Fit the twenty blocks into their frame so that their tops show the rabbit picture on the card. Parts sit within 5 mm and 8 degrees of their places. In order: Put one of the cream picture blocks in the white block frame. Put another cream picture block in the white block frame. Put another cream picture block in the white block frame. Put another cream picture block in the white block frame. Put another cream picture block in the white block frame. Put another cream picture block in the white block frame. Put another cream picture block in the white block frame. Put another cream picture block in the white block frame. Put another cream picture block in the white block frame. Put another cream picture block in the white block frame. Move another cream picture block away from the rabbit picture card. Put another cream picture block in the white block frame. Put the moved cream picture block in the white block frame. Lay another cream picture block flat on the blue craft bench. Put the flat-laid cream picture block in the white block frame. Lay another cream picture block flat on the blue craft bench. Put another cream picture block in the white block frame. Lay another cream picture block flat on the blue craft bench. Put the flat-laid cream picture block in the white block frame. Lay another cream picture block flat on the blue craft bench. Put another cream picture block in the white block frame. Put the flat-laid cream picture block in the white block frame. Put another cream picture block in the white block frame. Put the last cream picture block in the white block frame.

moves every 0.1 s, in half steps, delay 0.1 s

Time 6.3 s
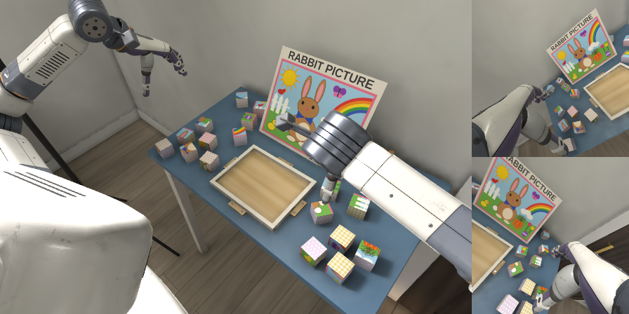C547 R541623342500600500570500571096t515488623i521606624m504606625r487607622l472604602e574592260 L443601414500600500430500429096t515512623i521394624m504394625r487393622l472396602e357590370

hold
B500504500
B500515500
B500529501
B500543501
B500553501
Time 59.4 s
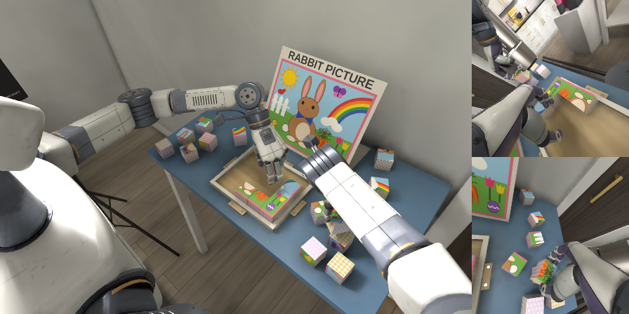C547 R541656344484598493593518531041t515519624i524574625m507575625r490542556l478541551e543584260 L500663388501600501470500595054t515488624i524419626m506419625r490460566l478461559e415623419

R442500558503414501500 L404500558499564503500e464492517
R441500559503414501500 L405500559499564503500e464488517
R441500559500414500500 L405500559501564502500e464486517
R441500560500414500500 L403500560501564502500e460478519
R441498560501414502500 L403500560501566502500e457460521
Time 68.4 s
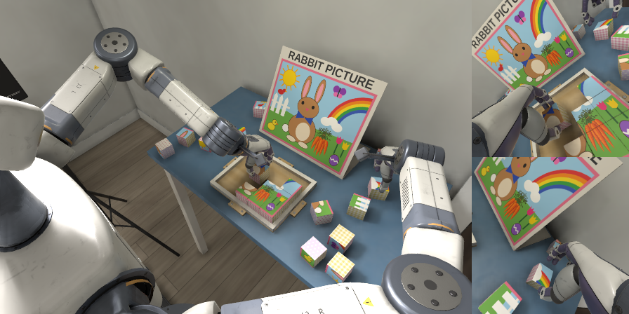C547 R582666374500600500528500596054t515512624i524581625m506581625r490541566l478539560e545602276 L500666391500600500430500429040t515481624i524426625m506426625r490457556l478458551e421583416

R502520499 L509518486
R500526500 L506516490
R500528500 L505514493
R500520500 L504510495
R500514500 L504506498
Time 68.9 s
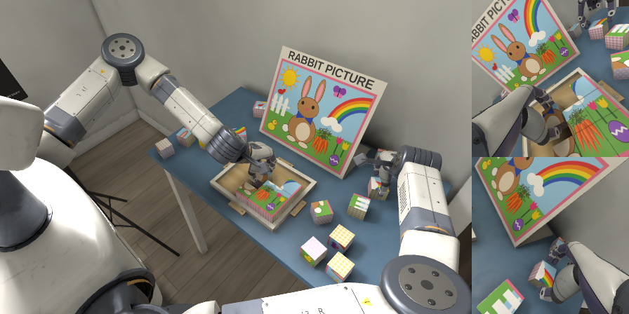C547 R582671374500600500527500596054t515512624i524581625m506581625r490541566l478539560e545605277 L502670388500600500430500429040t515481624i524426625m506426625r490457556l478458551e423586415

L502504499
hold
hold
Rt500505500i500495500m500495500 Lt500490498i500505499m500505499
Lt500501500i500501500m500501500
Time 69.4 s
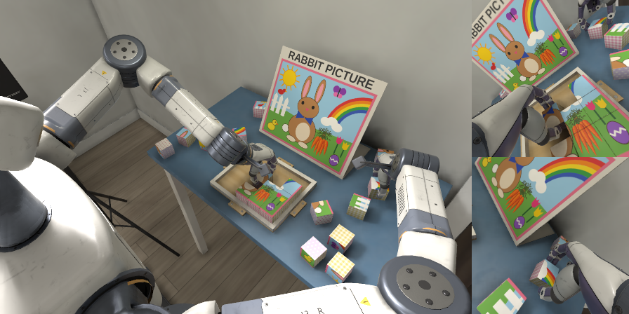C547 R582672374500600500527500596053t515513624i524580626m506580625r490541566l478539560e545606277 L502671388500600500430500429040t515481624i524426625m506426625r490457556l478458551e424586415

Rt500505500i500495500m500495500 L500500500t500502500i500498500m500498500
Rt500504500i500495500m500495500 Lt500504500i500496500m500496500
Rt500504500i500495500m500495500 Lt500505500i500493500m500493500r500501502l500501501
R500498500t500501500i500499500m500499500 Lr500502506l501503503
Rt501509499i499497499m500498499r500500499l501501499 Li500497500m500497500r500501504l501502505
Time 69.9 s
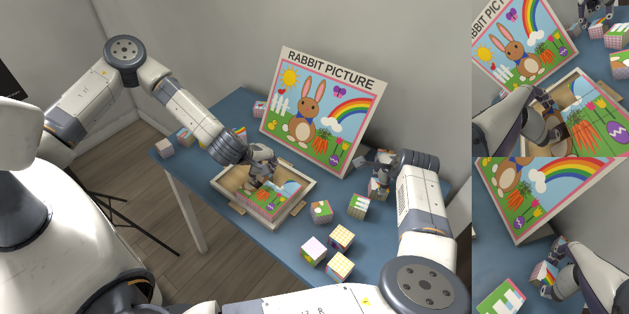C547 R582672374500600500527500596043t515517625i524574626m506574626r490541566l478539560e545606277 L502671388500600500430500429051t514486624i524421625m506420625r490458557l478459552e424586415

Rt501517497i499494499m500495498r500500497l501500497 Lr500503504l500501503
Rt501521495i499491498m500491497 Lt501500500r500501505l500500502
Rt501519496i499490498r500500497l501500497 Ll500500502
R500500500t501520496i499488498m500489497r500500497l501501497
Lr500500502l500500502
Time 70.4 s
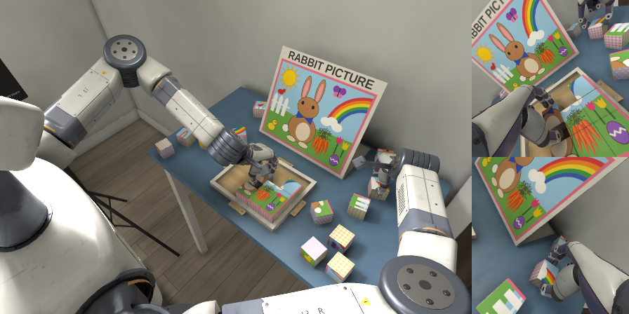C547 R582672374500600500527500596040t515520624i524574625m507574625r490541562l479539556e545606277 L502671388500600500430500429054t515488624i524419625m506419625r490460565l478461557e424586415

Rr500500497l500500498 L501500502495500507500l500500502
Rr500500497l500500498 L504496503484500517500e499490498
L506492506473500526500l501500502
R500496500t502521495r500501497l500501498 L508490507467500531500
R500490500 L501492502472500528500
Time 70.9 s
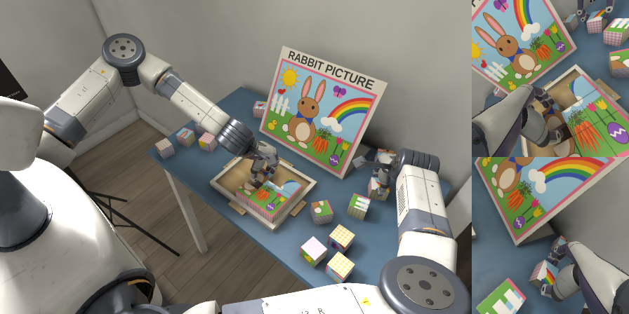C547 R582672374500600500527500596040t515519624i524574625m507574625r490541558l479540553e545606277 L502670388485598485432479430054t515488624i524419625m506419625r490460566l479461560e424586415

R500482500 L493496490483500516500
R498472501500498500500r500501499l500501499e500480500 L483498482e498500501
R494462501500496500500 L479500477e497490499
R484454504500492500500 L480500479e496490500
R473450505498490501500r499501499 L484500483
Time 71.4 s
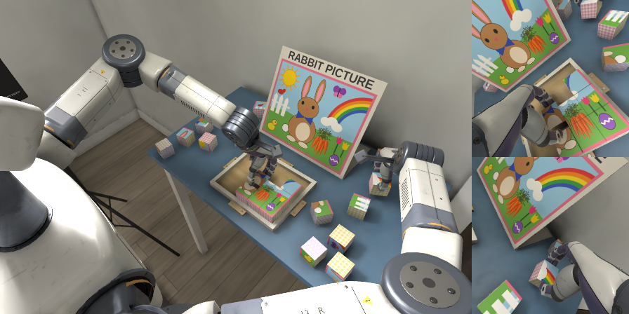C547 R581665374501600500525500597040t515519624i524574625m507574625r490542557l478541551e545601277 L499669384479595478433469432054t515488624i524419625m506419625r490460566l479461560e423586415

R462450509498484501500 L490500490
R448452514500478500500 L494500494
R434460517500472500500 L500498500
R423470518501468502500 L506496506
R419482518499464503500 L508490507
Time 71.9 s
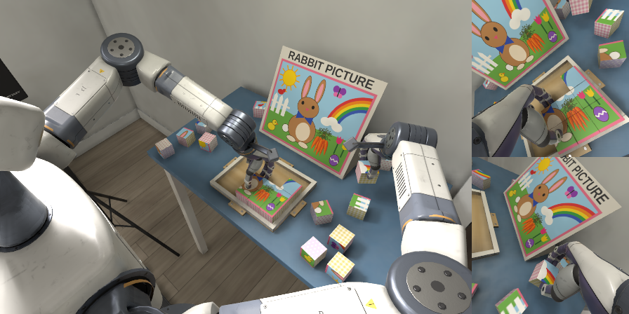C547 R567654378501600500506500600040t515519624i524574625m507574625r490543556l478541551e545598276 L498669383479595478433469432054t515488624i524419625m506419625r490460566l479461560e423585415

R415492520500464500500e499500512 L507486505
R415498523500464500500e498496517 L499476503500502500500
R415498523500464500500 L491462505503506501500
R414498521499462503500 L473460512508518502500
R414500521499462503500 L447470524514536506500
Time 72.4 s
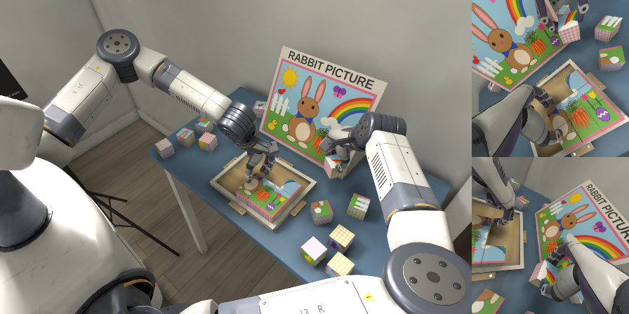C547 R547653383501600500475500597040t515519624i524574625m507574625r490543556l478541551e544598280 L497662385477595481430470435054t515488624i524419625m506419625r490460566l479461560e420582416

R414502521500464500500 L417486540523556506500
R414500521500464500500e494502532 L391496551530572505500e398472534
R414500521500464500500e492502536 L374500558534580500500e371474534
R415502520500464500500e491508539 L368500559535582497500
R420510520500466500500e489510540 L370500558535580493500
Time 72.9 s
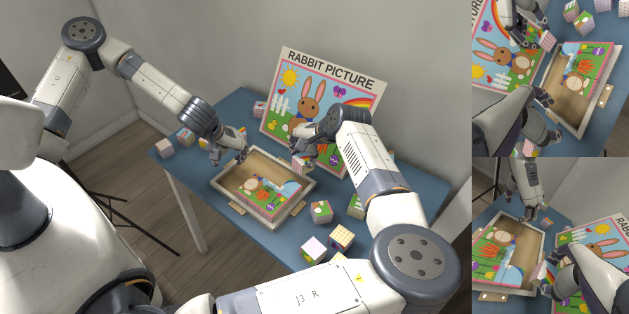C547 R526654388501600500446501584040t515519624i524574625m507574625r490543556l478541551e543600288 L470660398476595521404480478054t515488624i524419625m506419625r490460566l479461560e394576424

R428518518500468500500 L373502556531576490500
R439528514498474501500 L382504551528570489500
R450530513499480503500 L397502545523562488500e295580475
R466534509501486502500t503521496m499490498 L411502538520552487500e308598454
R482536505500490500500 L422502537516546487500e329602434
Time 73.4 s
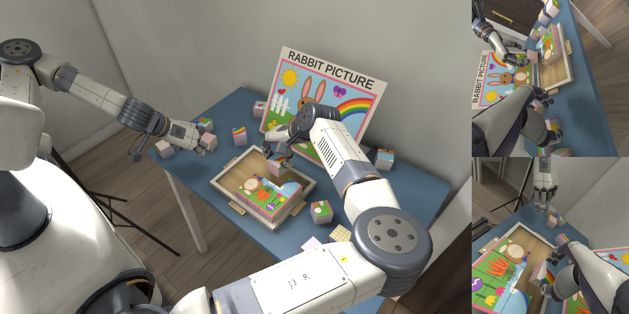C547 R512660391500600500430500571040t515519624i524574625m507574625r490543556l478541551e540604296 L444660411506588548405489530054t515488624i524419625m506419625r490460566l479461560e345591421

R490532503 L431502532514540488500e360590425
R496526500 L440502532512534489500
R500516500t502520495 L445502529510532488500
R501510497t501519496i499490498m500491497 L445502529510532488500e421544424
R500504500 L440500532509534486500
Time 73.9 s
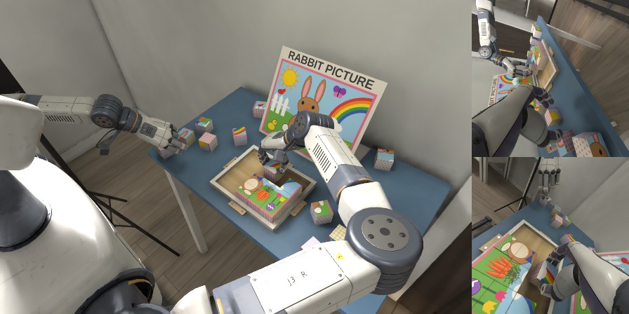C547 R510665391500600499428501570040t516519625i524574625m506574625r490543556l478541551e540607297 L432661418527582551416494554054t515488624i524419625m506419625r490460566l479461560e321606406

L436502534510534488500
L438504533509536486500
R500500500 L443510530506534486500
L454518524504528486500
L470528516504518491500
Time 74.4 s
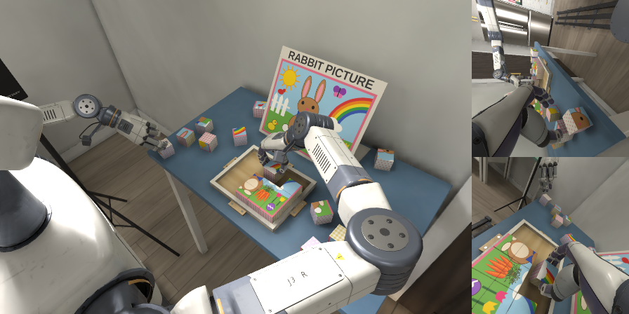C547 R510666391500600499428501570040t516519625i524574625m506573625r490543556l478541551e540607297 L417662425550574545434499575054t515488624i524419625m506419625r490460566l479461560e308614389

L484530508503510496500
L495524503
L498514501500502500500
L500506500
hold
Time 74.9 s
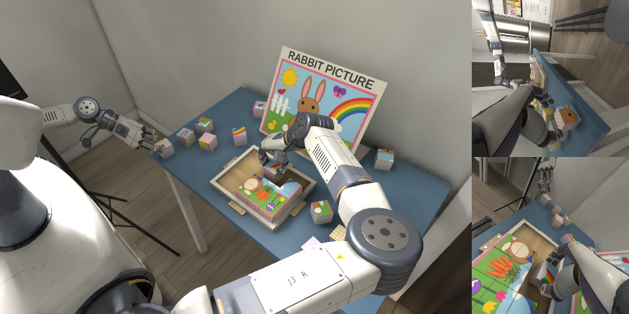C547 R510666391500600499428501570040t516519625i524574625m506573625r490543556l478541551e540607297 L415667427555572542439500579054t515488624i524419625m506419625r490460566l479461560e307616386

hold
R499506494500498500500 L501502502
R496512488t500519495i500490498 L501506502
R495518487502498499500 L503518505500502500500e505486513
R495518487 L504530507e509476522
R494518489t501521495i499490498 L505540509e516472530
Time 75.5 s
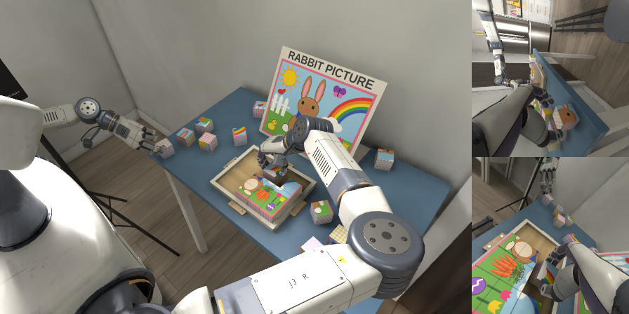C547 R510668390501600500428501569040t515519624i524573625m506574625r490543556l478541551e540608296 L415668427555572542439500580054t515488624i524419625m506419625r490460566l479461560e307615387

R494514492 L506540508e514478527
R495510496m499490497 L506532506e515484524
R496506497 L504520503e510492515
R498504496 Le504492507
R499502498 L500502500
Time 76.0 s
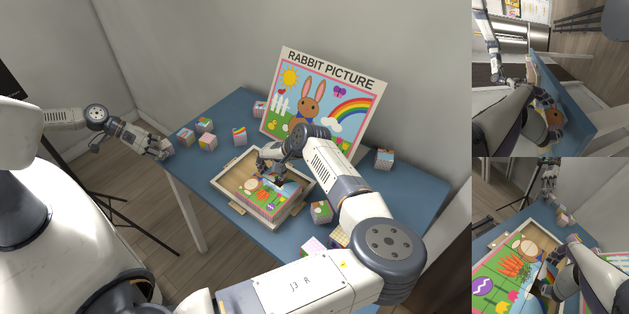C547 R509671388501600500428500569040t515519624i524573625m506574625r490543556l478541551e540609294 L416677429556572542440500580054t515488624i524419625m506419625r490460566l479461560e311610393

hold
hold
Rt501516497i499492499m500493498 Lt500495500i500505500m500506500
Rt500505500i500497500m500497500 Lm500510500
Rt500499500i500501500m500501500 Lt500495500i500505500m500505500
Rt500497500i500503500m500503500 Lt500496500i500505500m500505500
